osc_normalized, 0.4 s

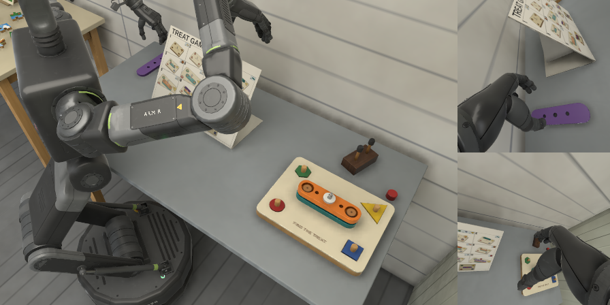R 455 -112 459, 0 0 -100, 100 0 0, 96, tips 15 -12 123, 21 106 124, 4 106 125, -13 107 122, -28 104 102. L 350 494 138, 0 -1 -100, -72 70 0, 67, tips 15 -6 124, 24 -87 125, 7 -88 125, -10 -40 66, -22 -39 59. Base. Camera 54 -878 1010, 28 59 -76, 91 -42 1

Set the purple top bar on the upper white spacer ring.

[0.003, 0.001, -0.001, 0.000, 0.000, 0.000, -1.00, 0.000, 0.000, 0.000, 0.000, 0.000, 0.000, 0.000, 0.000, 0.000, 0.000, 0.000, 0.000, 0.000, 0.000, 0.000, -0.020, 0.073, -0.261, 0.009, -0.002, -0.114, -0.39, 0.000, 0.000, 0.000, 0.000, 0.000, 0.000, 0.000, 0.000, 0.000, 0.000, 0.000, 0.000, 0.000, 0.000, 0.000, 0.000, 0.000, 0.000]
